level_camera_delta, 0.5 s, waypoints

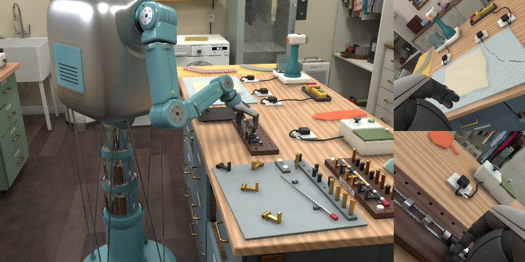R 190 583 1428, 0 100 0, 100 0 7, 10, tips 15 29 125, 15 65 126, 7 43 69. L -222 411 2017, 0 100 0, -85 0 -52, 96, tips 15 12 123, 21 -106 124, 4 -106 125. Base. Camera 632, 0 37 93, 100 0 0

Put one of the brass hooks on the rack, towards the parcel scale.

R502476492500500500502t500500500i500500500m499500505 L500500500499498499500 B500500500
